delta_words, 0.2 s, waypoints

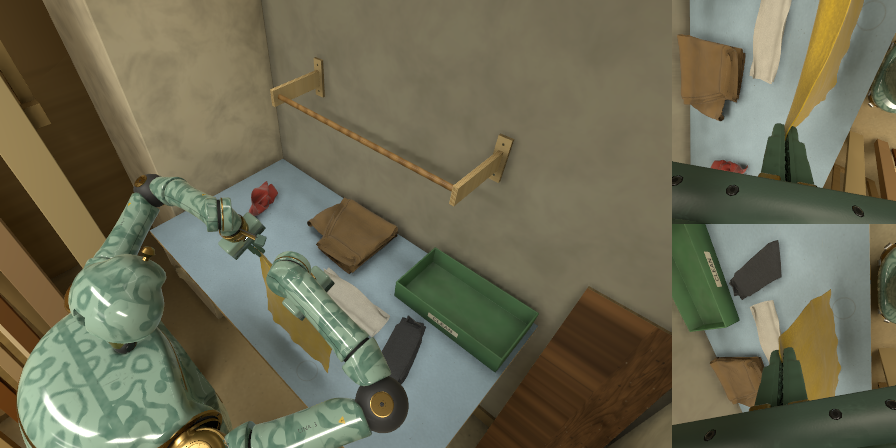R -53 822 550, 27 93 27, -67 38 -64, 2. L -232 823 730, 26 93 27, -66 38 -65, 2. Base. Camera 1158, -2 70 71, 100 2 0

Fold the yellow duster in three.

R left 1 away 2 tipaway 0 open 1 L left 1 down 1 away 2 tipaway 0 close 2 B500501500
